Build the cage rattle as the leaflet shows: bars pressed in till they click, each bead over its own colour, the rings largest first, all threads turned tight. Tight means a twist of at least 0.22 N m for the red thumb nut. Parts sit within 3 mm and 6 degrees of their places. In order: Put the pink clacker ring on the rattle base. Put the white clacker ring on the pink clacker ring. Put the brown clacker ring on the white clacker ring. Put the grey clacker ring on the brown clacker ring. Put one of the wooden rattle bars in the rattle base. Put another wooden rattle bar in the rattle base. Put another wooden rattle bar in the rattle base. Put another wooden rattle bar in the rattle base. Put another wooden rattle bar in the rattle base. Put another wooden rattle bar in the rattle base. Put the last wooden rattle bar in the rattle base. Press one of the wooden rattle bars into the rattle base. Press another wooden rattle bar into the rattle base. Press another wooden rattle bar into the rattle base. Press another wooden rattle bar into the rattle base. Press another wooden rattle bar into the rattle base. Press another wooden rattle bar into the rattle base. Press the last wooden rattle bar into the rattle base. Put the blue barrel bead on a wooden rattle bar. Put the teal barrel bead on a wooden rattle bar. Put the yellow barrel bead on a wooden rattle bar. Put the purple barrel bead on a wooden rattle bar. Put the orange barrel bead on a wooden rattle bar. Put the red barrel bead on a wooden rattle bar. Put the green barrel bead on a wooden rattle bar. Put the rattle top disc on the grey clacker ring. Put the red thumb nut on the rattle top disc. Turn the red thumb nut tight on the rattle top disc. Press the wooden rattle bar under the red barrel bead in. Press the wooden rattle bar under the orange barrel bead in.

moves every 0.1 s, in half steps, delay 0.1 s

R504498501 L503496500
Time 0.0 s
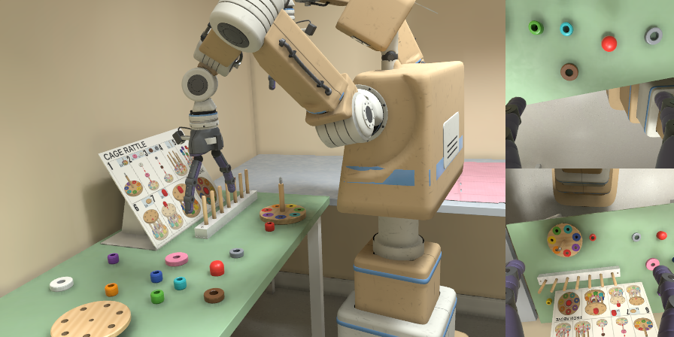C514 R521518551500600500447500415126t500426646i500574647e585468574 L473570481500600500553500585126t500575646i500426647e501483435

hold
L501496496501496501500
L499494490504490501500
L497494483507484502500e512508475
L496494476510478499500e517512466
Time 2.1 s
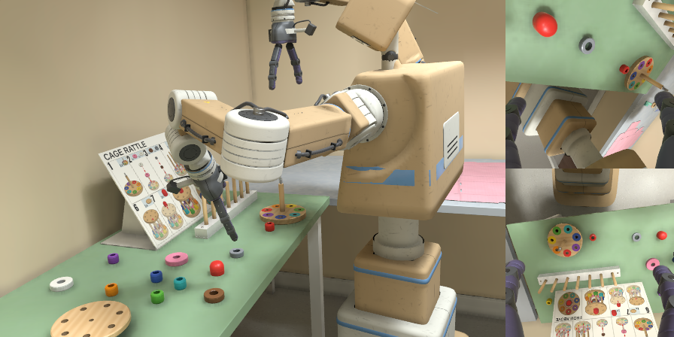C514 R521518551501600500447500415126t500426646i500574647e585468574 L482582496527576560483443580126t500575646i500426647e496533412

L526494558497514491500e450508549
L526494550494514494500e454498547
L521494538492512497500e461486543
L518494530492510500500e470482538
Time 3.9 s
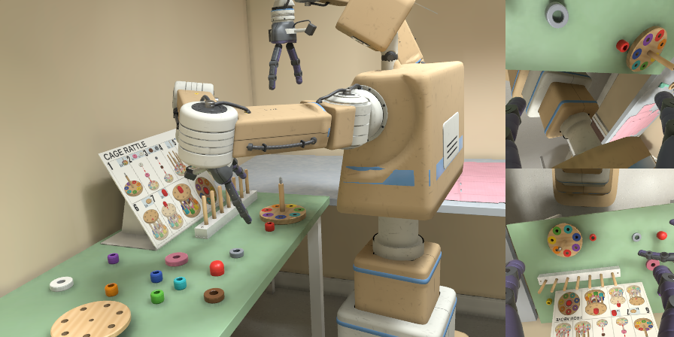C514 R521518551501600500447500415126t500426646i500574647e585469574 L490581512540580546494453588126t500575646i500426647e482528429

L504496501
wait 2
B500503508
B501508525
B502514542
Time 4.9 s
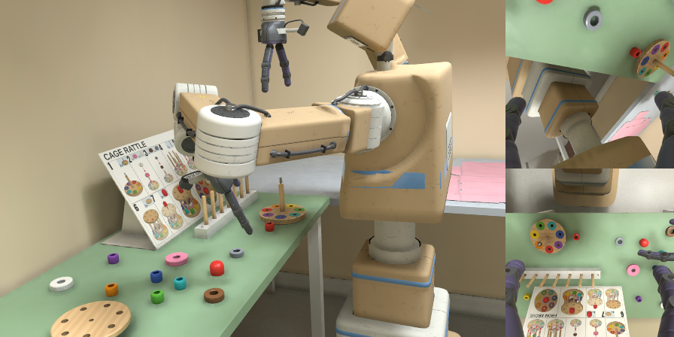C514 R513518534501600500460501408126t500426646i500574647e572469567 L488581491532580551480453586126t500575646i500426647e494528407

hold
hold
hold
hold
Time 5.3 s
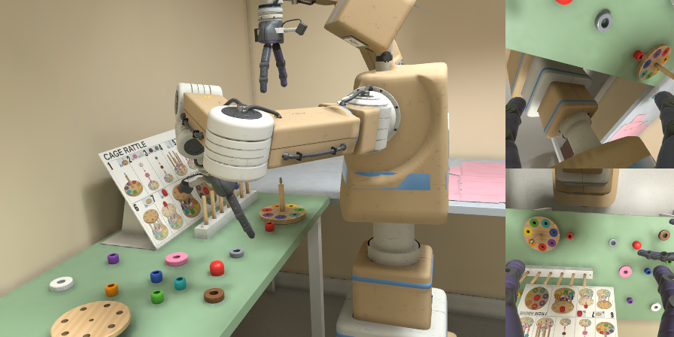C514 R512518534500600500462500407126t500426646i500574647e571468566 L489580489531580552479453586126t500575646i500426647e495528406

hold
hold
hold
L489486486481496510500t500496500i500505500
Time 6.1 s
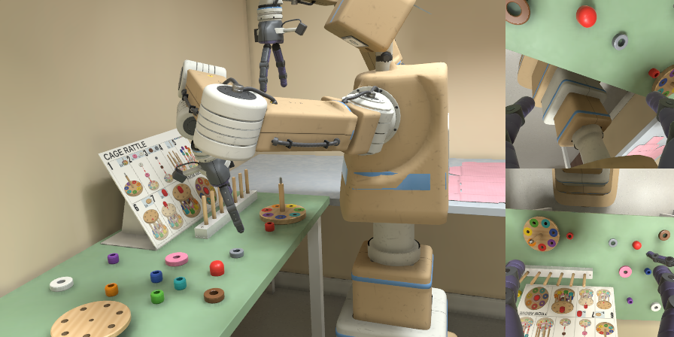C514 R512518533501600500462500407126t500426646i500574647e571468566 L482577481516594529479475595107t500562646i500438647e491511415

L461470457450490526500t500495500i500511500e512392567
L476480473469494517500t500495500i500511500e508436545
L492490489t500494500i500511500
L500496497497500503500t500493500i500511500
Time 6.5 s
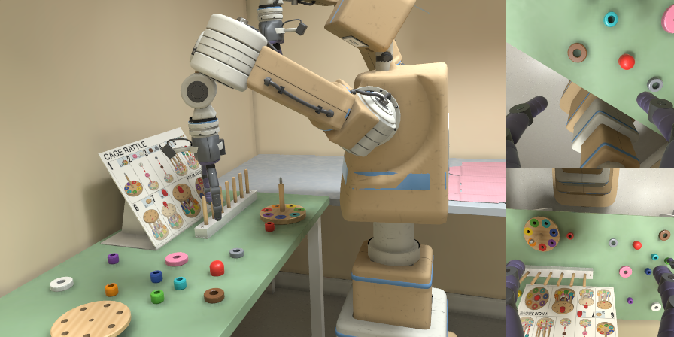C514 R512518533501600500462500407126t500426646i500574647e571469566 L474572473501600501476500597087t500555646i500452647e493497423

Lt500492500i500504500
Lt500492500i500505500
Lt500492500
Lt500497500i500501500
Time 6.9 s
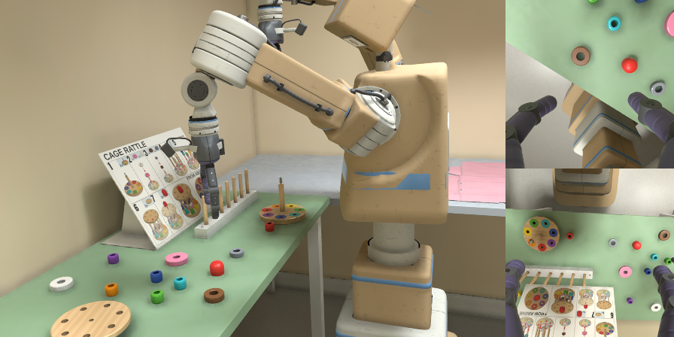C514 R512518533501600500462500407126t500426646i500574647e571469566 L474572473500600500476500597069t500545646i500459647e493496424

Lt500495499i500513498
Li500501500
Lt500492499i500511498
Lt500499500i500495500
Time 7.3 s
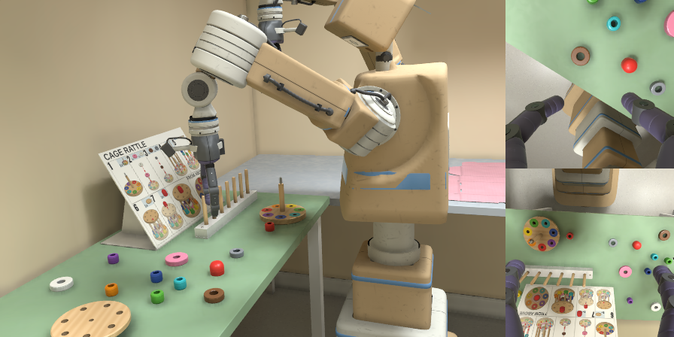C514 R512518533501600500462500407126t500426646i500574647e571469566 L474572473500600500476500597057t500539646i500466646e493496424

hold
hold
hold
hold
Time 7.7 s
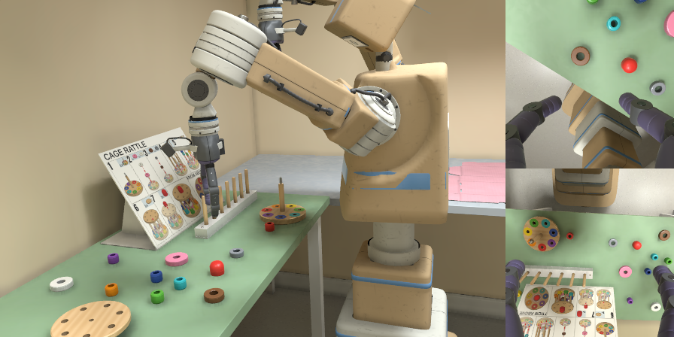C514 R512518533501600500462500407126t500426646i500574647e571469566 L474572473500600500476500597060t500538646i500462646e493496424

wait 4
B502504500
B506513500
B513526500
B519539500
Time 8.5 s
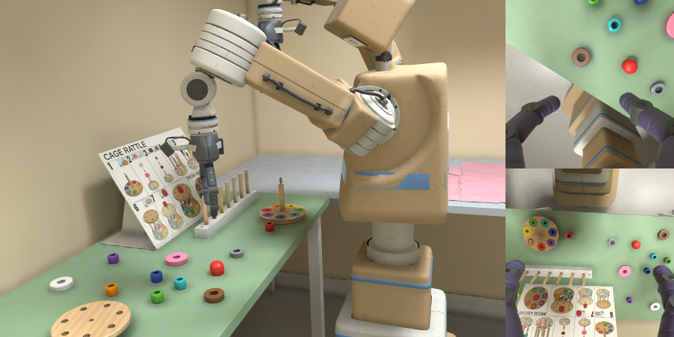C514 R510518531500600500462500407126t500426646i500574647e566469562 L472572471500600500476500597060t500538646i500462646e488497420

B524548499
B526551499
B526552499
B522546499
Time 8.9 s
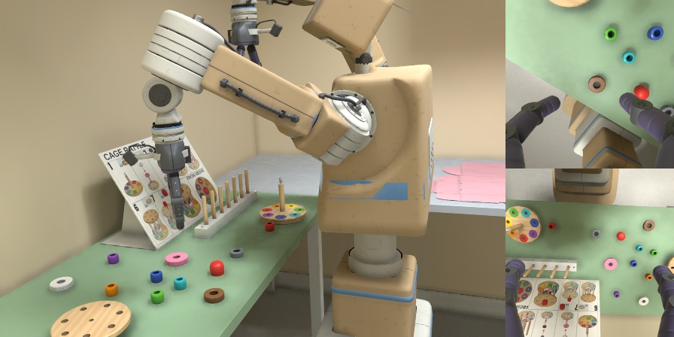C514 R492518516501600500462500407126t500426646i500574647e549469547 L454573455500600500476500597060t500538646i500462646e471497405

B518538500
B512525500
L507494504
hold
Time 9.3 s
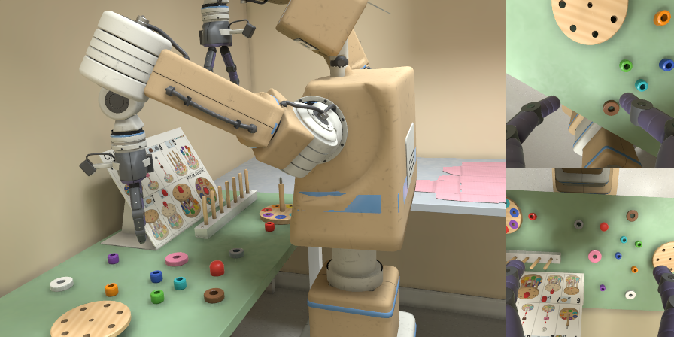C514 R481518505501600500462501408126t500426646i500574647e541468540 L443572445500600501476500597060t500538646i500462646e462496397

hold
hold
hold
hold
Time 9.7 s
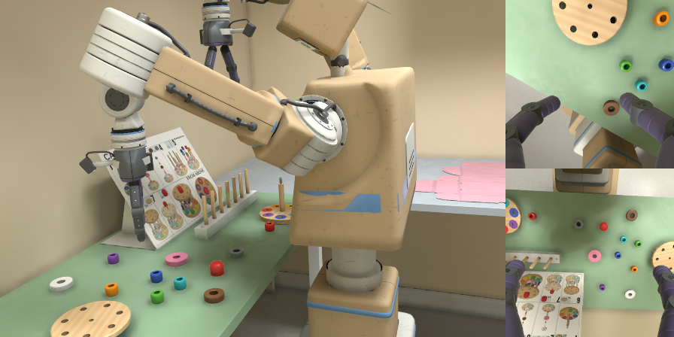C514 R482518506501600500462500408126t500426646i500574647e540469539 L443572446500600500476500597060t500538646i500462646e462496396

hold
hold
hold
hold
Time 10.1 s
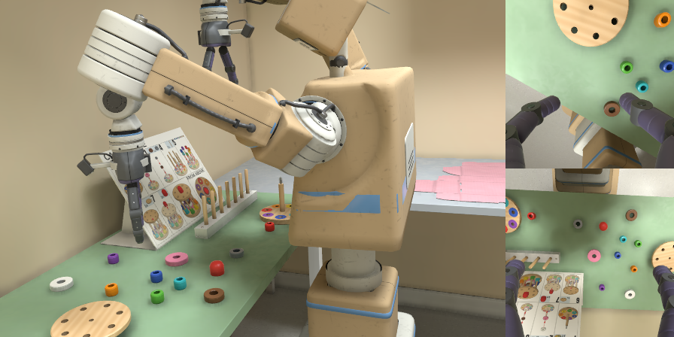C514 R482518506501600500462500408126t500426646i500574647e541468539 L443572446500600500476500597060t500538646i500462646e462496397

hold
B496499500
B486497499
B477496499
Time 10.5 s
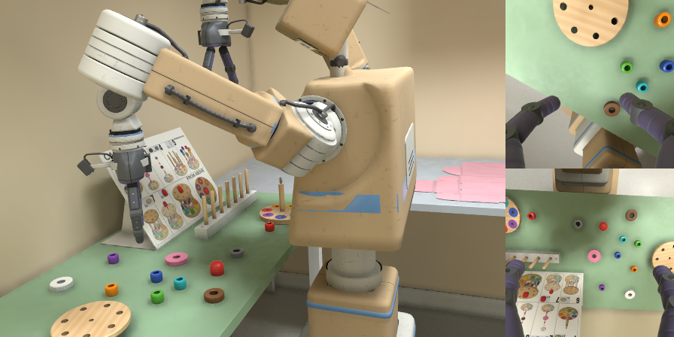C514 R482518506501600500462500408126t500426646i500574647e543468539 L444572446501600500476500597060t500538646i500462646e464496396

B478496499
hold
hold
hold
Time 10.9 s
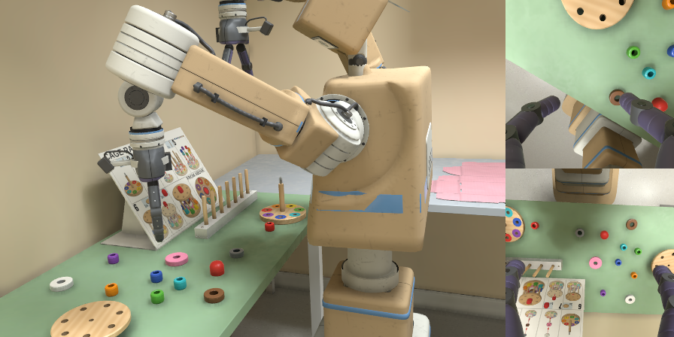C514 R491517504500600500462500408126t500426646i500574647e548469537 L452571444500600500476499597060t500538646i500462646e470496395

hold
hold
hold
hold
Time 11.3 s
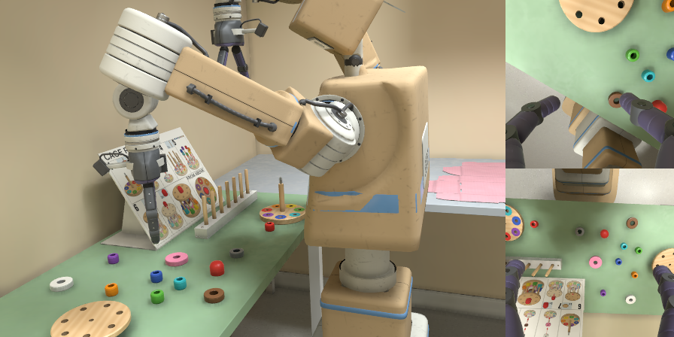C514 R490518504501600500462500408126t500426646i500574647e549468537 L451572444500600500476500597060t500538646i500462646e470496395

hold
hold
hold
hold
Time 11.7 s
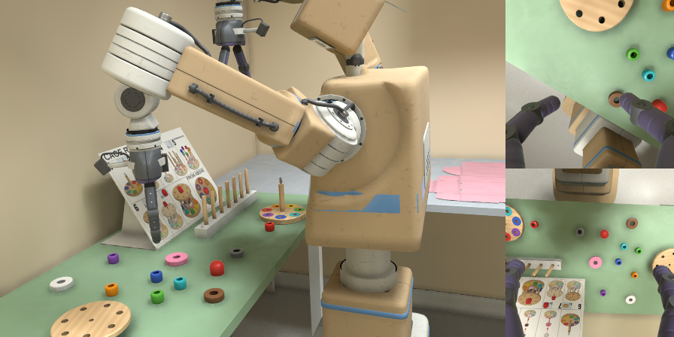C514 R489518505501600500462500408126t500426646i500574647e549469537 L451572444500600500476500597060t500538646i500462646e470496395

B503504500
B510515501
B517525501
B519529501
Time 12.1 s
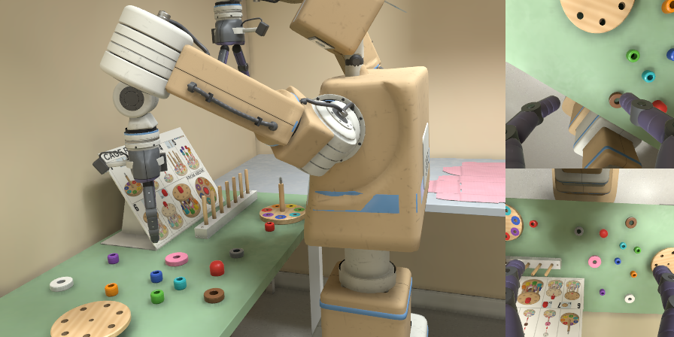C514 R486518503500600500462500408126t500426646i500574647e542469533 L448572442500600500476500597060t500538646i500462646e464497391

B516524501
B508512500
hold
hold
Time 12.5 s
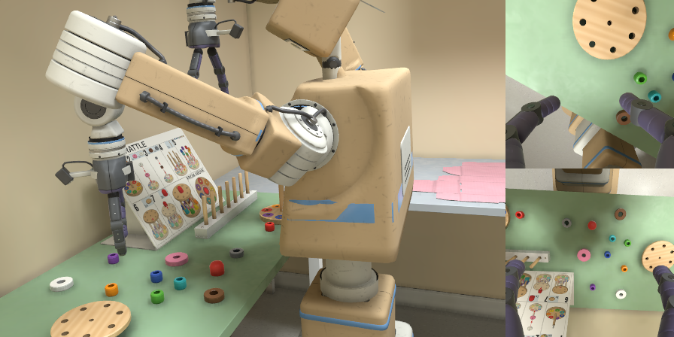C514 R476518496501600500462501408126t500426646i500574647e538468530 L438573436501600501476500597060t500538646i500462646e458496387

hold
hold
hold
hold
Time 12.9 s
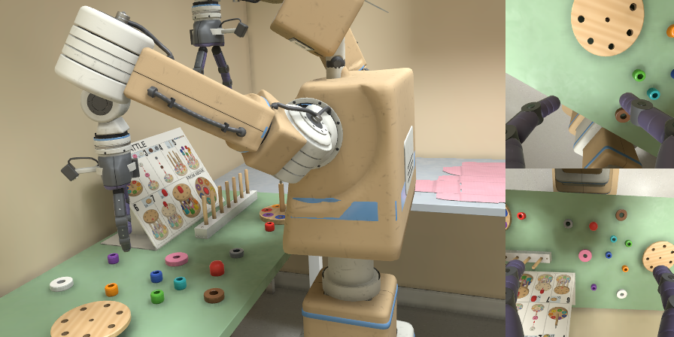C514 R477518496501600500462500408126t500426646i500574647e536469529 L439572436500600500476500597060t500538646i500462646e458497387

hold
R506498503 L504496501 B499500500
B491500500
B480499500
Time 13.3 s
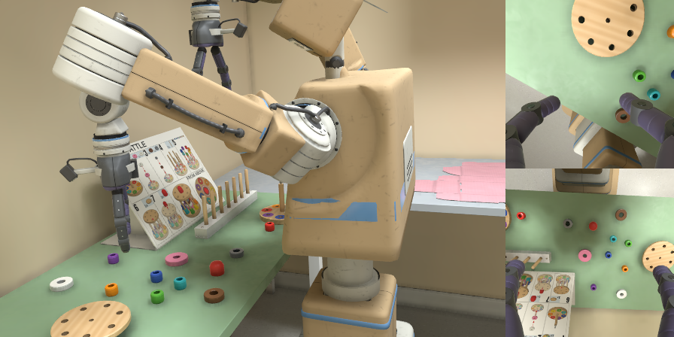C514 R478518497501600500462500408126t500426646i500574647e538469529 L440572436500600500476500597060t500538646i500462646e459497386

B473499500
B478499500
hold
hold
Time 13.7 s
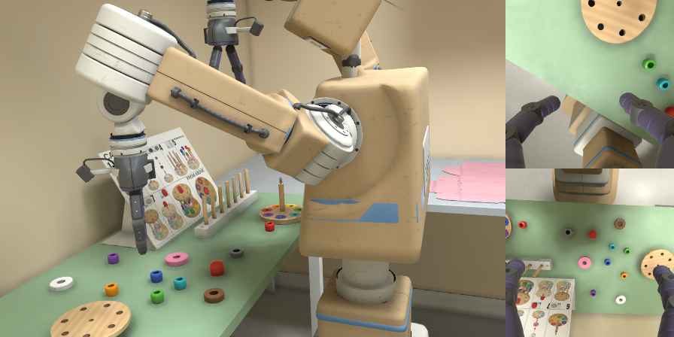C514 R488517492500600500462500408126t500426646i500574647e546469526 L450571432500600501476499597060t500538646i500462646e467496384

hold
hold
hold
hold
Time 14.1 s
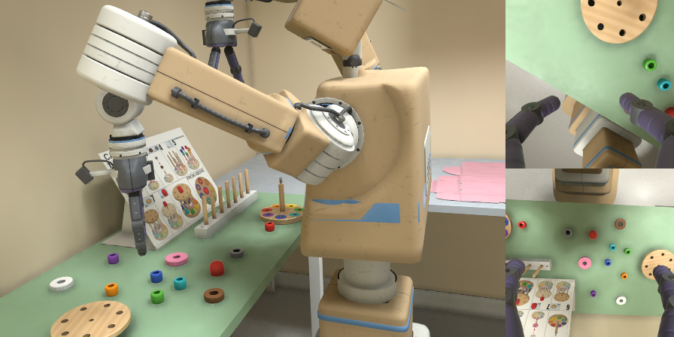C514 R486518493501600500462500408126t500426646i500574647e546469526 L448572433500600500476500597060t500538646i500462646e467497384

hold
hold
hold
hold
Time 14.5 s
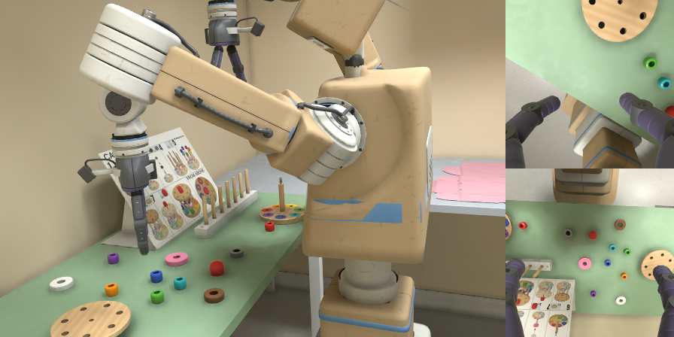C514 R486518493501600500462500408126t500426646i500574647e545469526 L448572433500600500476500597060t500538646i500462646e467497384

hold
B501493500
B502481501
B502472501
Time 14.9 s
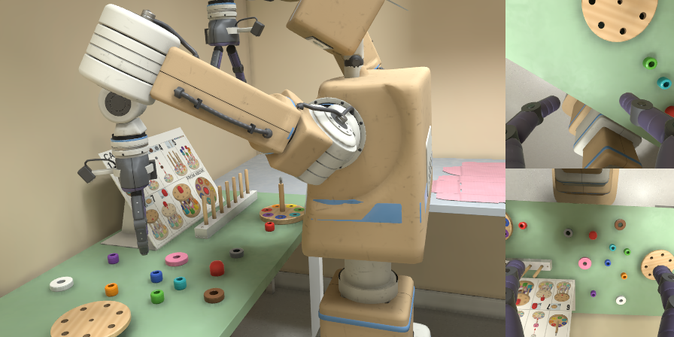C514 R487518494501600501462501407126t500426646i500574647e547468530 L448572434500600501476499597060t500538646i500462646e468496387

B502473501
B501484500
hold
hold
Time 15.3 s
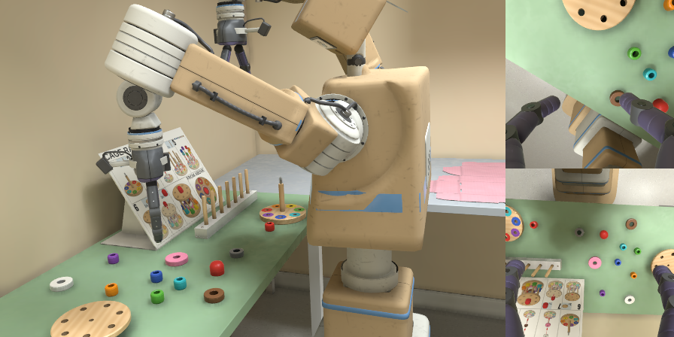C514 R490518505500600499462500407126t500426646i500574647e549469536 L452572444500600500476500597060t500538646i500462646e471497394

hold
hold
hold
R504498504 B500503500
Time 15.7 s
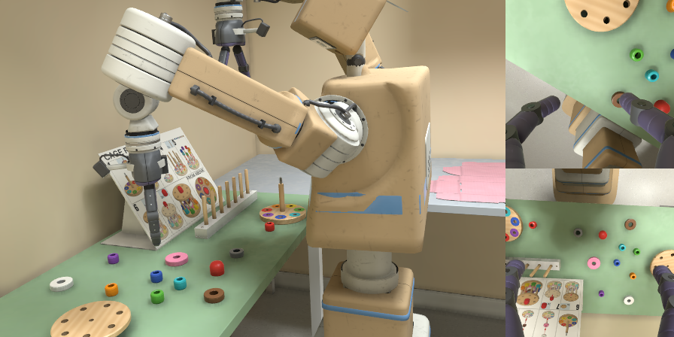C514 R490518503501600500462500407126t500426646i500574647e549468537 L451572443500600500476500597060t500538646i500462646e470496394

L503498497 B500514499
B500526498
B499531498
B499526499
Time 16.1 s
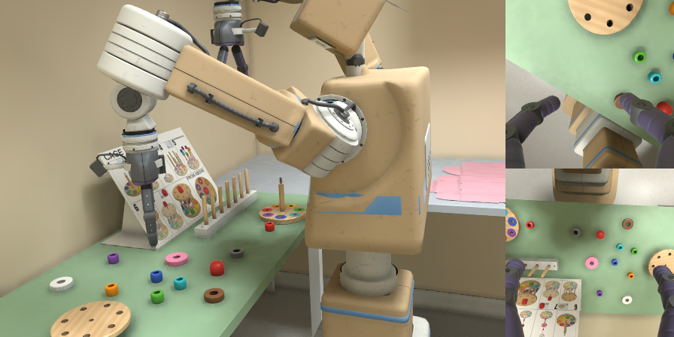C514 R487518497500600500462500408126t500426646i500574647e545469528 L449572437500600500476500597060t500538646i500462646e467497385

hold
hold
hold
R506498503
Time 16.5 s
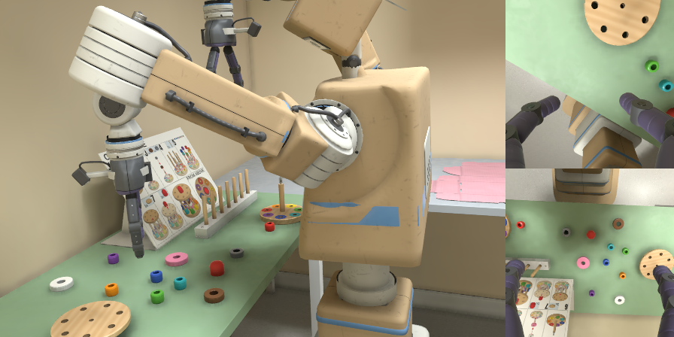C514 R486518493500600500462500408126t500426646i500574647e545468526 L447572433500600500476500597060t500538646i500462646e466496384

hold
hold
hold
hold
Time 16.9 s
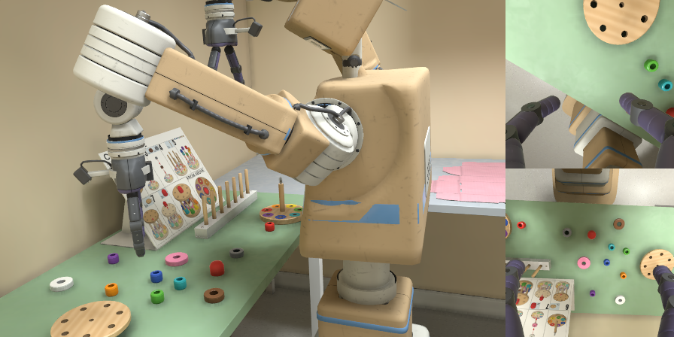C514 R485518492501600500462501408126t500426646i500574647e545469525 L447572431500600501476500597060t500538646i500462646e466497383

R504498504 B501500500
L503498500 B507500500
B517500500
B523500501
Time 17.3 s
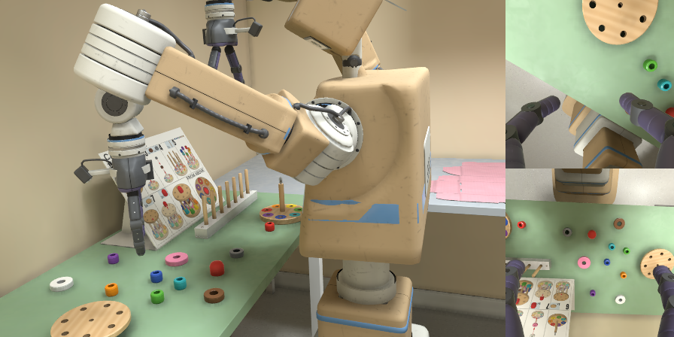C514 R484518493500600500462500408126t500426646i500574647e541469526 L446572432500600500476500597060t500538646i500462646e463497384

B521500501
B512500500
hold
hold
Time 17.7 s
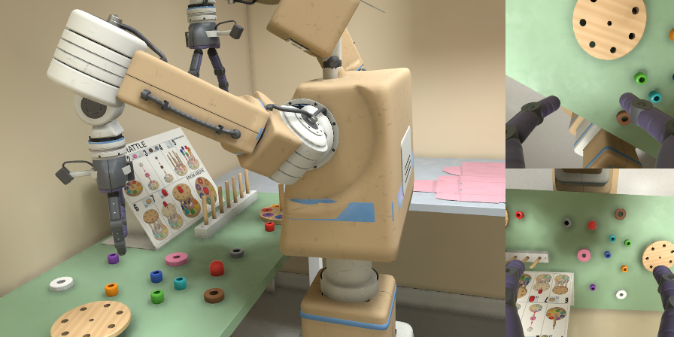C514 R476518496501600500462500408126t500426646i500574647e537468529 L438573436501600500476500597060t500538646i500462646e458497386

hold
hold
R493526515499466504500t500503500i500497500
R493550527498432510500t500512500i500488500
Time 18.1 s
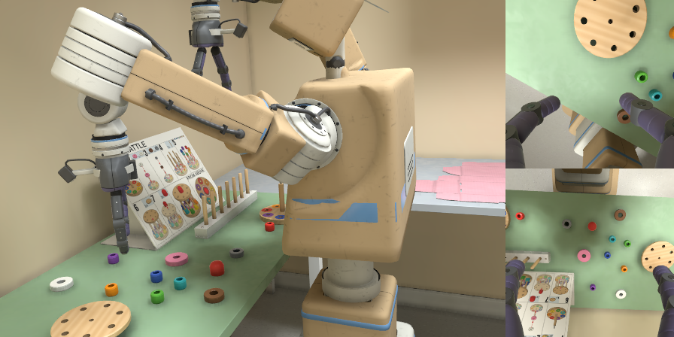C514 R477519496500600500464500407126t500426646i500574647e537468530 L439572435500600500476500597060t500538646i500462646e458497386

R494564534498412513500t500512500
R491570537498404516500t500510499i500490499e515488521
R488574537503400517500t500507500i500490500e507492527
R487576538505398520500t500505500i500489500e498496533
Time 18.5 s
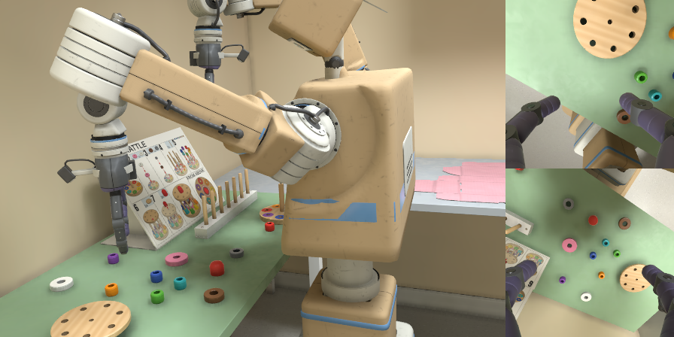C514 R474533503492600496528498404103t500440646i500560647e540465535 L439572435500600500476500597060t500538646i500462646e458497386

R487574538508400520500t500505500i500488500e490500535
R488574537511400520500t500506500i500490500e478504541
R487576535514400523500t500507500i500495500e467510546
R484574532515402524500t500508500i500497500e458518552
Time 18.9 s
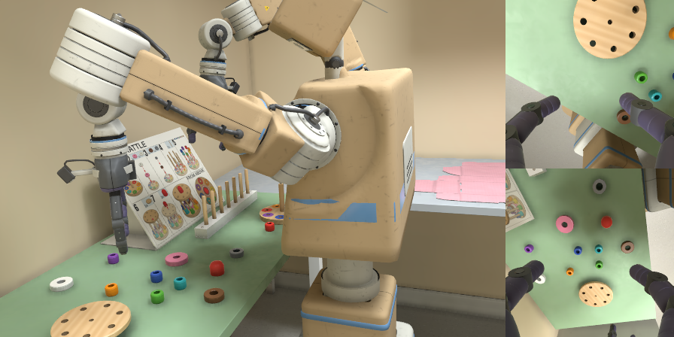C514 R471550510483598492584510447083t500447646i500546647e537466544 L439572435500600500476500597060t500538646i500462646e458497386

R481574527518402524500t500499500i500495500e447528554
R480574522522404526500t500508500i500479498e438538557
R477574519524404527500t500503500i500501500e434546553
R474574517525406526500t500502500i500502500e444544532
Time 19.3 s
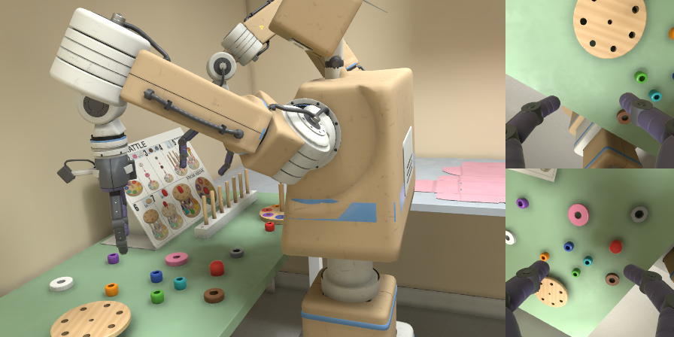C514 R466566515473596488594529517064t500454646i500535646e525473556 L439572435500600500476500597060t500538646i500462646e458497386

R470576512528404529500t500499500i500510501e449542511
R469578508529406530500i500505500e449548508
R466578505532406530500t500501500e442558512
R465576501532410530500e442570520 L504496501
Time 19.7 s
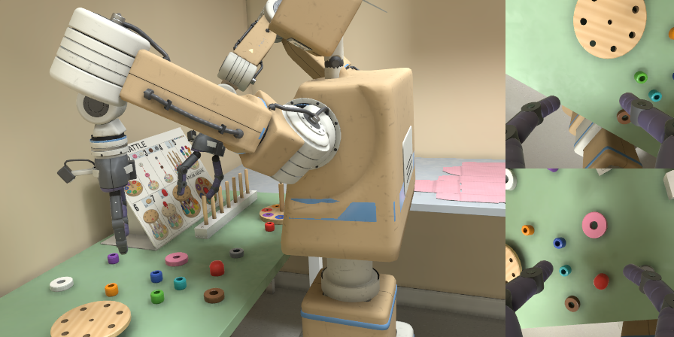C514 R459582517464592485554534577072t500454646i500544647e514483558 L439572435500600500476500597060t500538646i500462646e458497386

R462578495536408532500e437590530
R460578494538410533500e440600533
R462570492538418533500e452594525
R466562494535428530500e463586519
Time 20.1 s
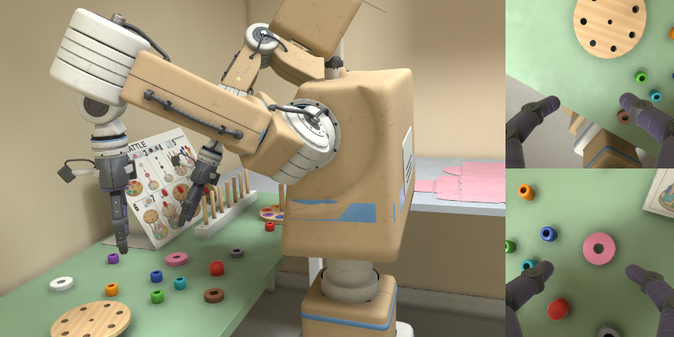C514 R450598515455587481489515598073t500455646i500544647e503501564 L439572435500600500476500597060t500538646i500462646e458497386

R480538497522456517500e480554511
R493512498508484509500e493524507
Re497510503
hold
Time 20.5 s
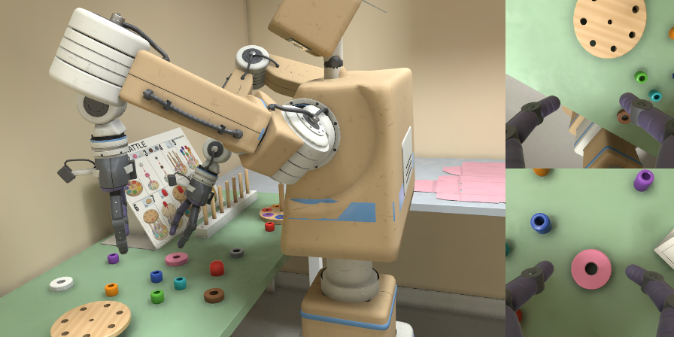C514 R446605514451585480462499592073t500455646i500544647e500508565 L439572435500600500476500597060t500538646i500462646e458497386

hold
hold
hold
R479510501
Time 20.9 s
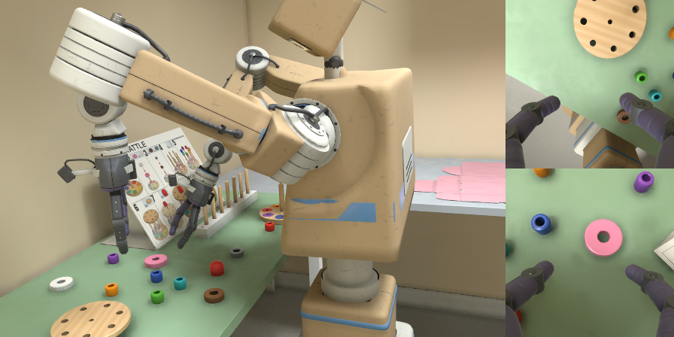C514 R446605514451585480462500592073t500455646i500544647e500508565 L439572435500600500476500597060t500538646i500462646e458497386

R455522499
R445526498e482556493
R449524499e483558494
R470514501e492538500
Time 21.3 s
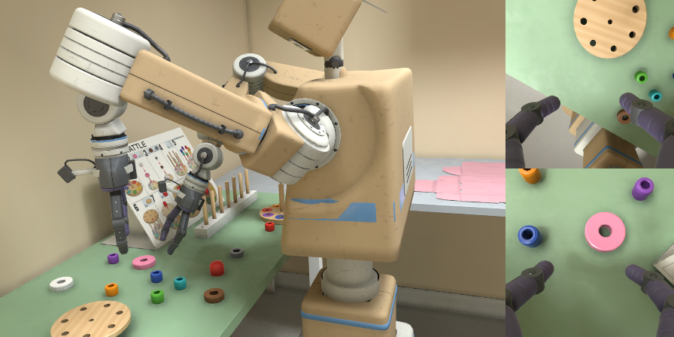C514 R437610514451585480462500592073t500455646i500544647e497517564 L439572435500600500476500597060t500538646i500462646e458497386

R490504501
R501498501
R503496500500500500500
R503496500
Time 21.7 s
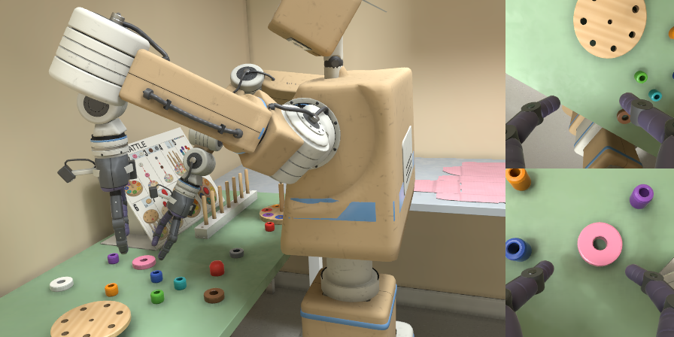C514 R434612514451585480462500592073t500455646i500544647e497519563 L439572435500600500476500597060t500538646i500462646e458497386

hold
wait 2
R504496501
R506494503
hold
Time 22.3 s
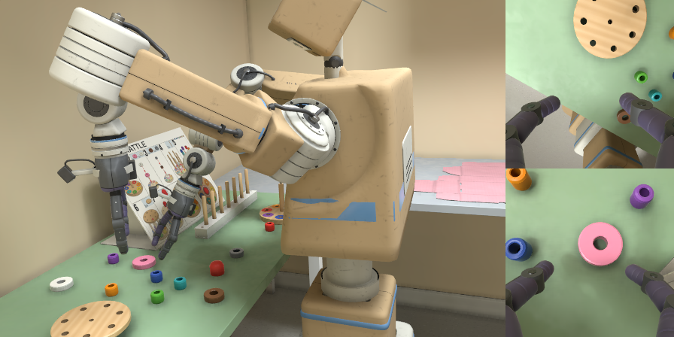C514 R434611514451585480462500592073t500455646i500544647e497519564 L439572435500600500476500597060t500538646i500462646e458497386

hold
hold
R486486500
R467480498
R456492498
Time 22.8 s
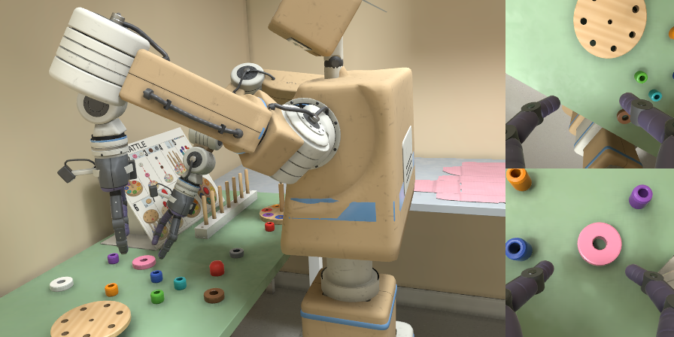C514 R432610514451585480462500592073t500455646i500544647e497518562 L439572435500600500476500597060t500538646i500462646e458497386

R456510495
R470512498
hold
hold
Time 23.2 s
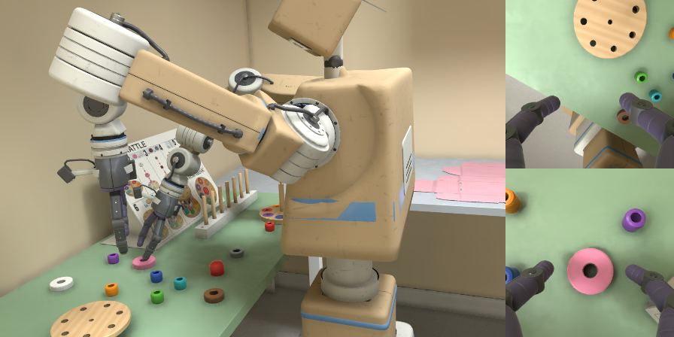C514 R424611513452585480462500592073t500455646i500544647e495522558 L439572435500600500476500597060t500538646i500462646e458497386

hold
R503512500
R501528501e497530503
R503534500e496542504 Le499502501
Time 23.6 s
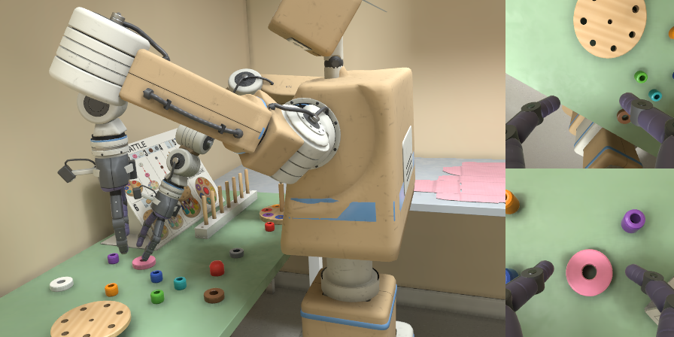C514 R424613513451585480462500592073t500455646i500544647e495525558 L439572435500600500476500597060t500538646i500462646e458497386

R503528503e497540503
R504516501e500526503
hold
hold
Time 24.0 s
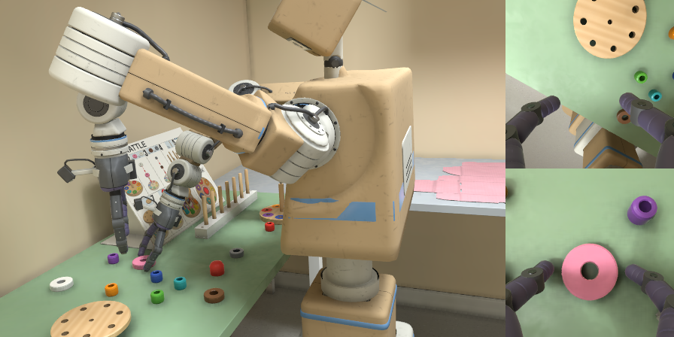C514 R424619513451585480462500592073t500455646i500544647e495530559 L439572435500600500476500597060t500538646i500462646e458497386

R501496501
hold
Rt500506500i500494500
R504498501t500512500i500488500
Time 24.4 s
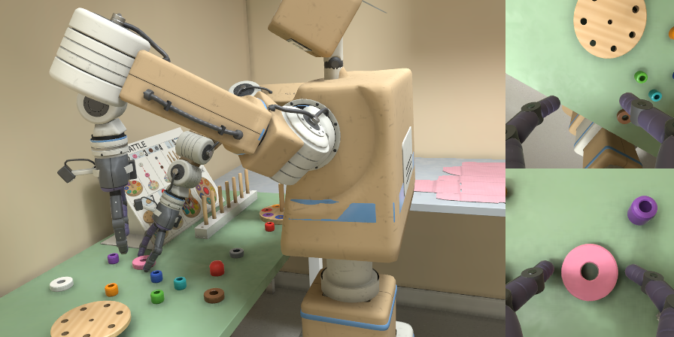C514 R424619513451585480462500592070t500457646i500543647e495530559 L439572435500600500476500597060t500538646i500462646e458497386

Rt500512500i500488500
Rt500502499i500496499
Rt500505498i500491498
Rt500510498i500485497
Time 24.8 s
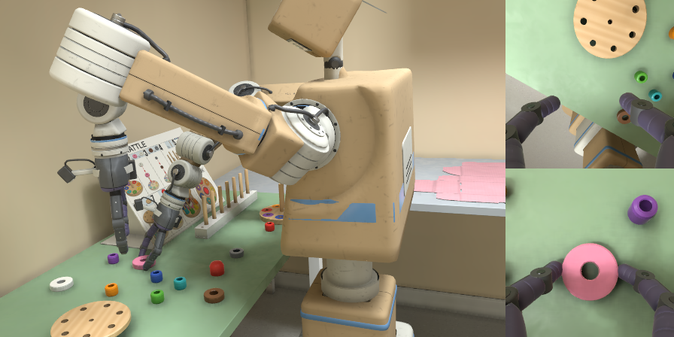C514 R424619513451585480462500592053t500465646i500535646e495530559 L439572435500600500476500597060t500538646i500462646e458497386

R504490501t500512498i500484497
R517462512t500512498i500483497
R532434524497506497500t500512498
R555430542492536480500
